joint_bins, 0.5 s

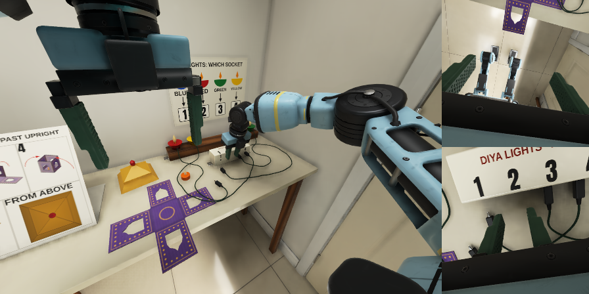R joints -31 142 52 70 110 -63 24, 686 -350 845, 25 0 -97, 1 -100 1, 34. L joints 160 2 -81 75 123 -107 80, 429 -48 1104, 0 0 -100, 0 -100 0, 110. Torso joints 278. Base. Camera 231 -43 1203, 76 -42 -50, -48 -88 0

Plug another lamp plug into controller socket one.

121 130 140 151 110 131 155 79 128 128 128 128 128 128 128 255 128 128 128 128
